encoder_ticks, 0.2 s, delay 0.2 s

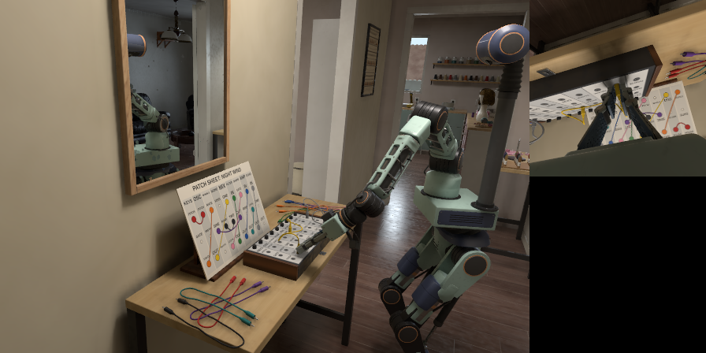R joints -56 54 -11 88 -60 40 122, 581 346 877, 66 -26 -70, 38 93 2, 11. Torso joints 359. Base. Camera 622 1502 1450, 8 -96 -28, -99 -9 3
1407,2657,1925,3049,1362,2506,3433,11,359,0,0,2048

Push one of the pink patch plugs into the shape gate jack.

1407,2656,1925,3049,1363,2506,3432,26,360,0,0,2048
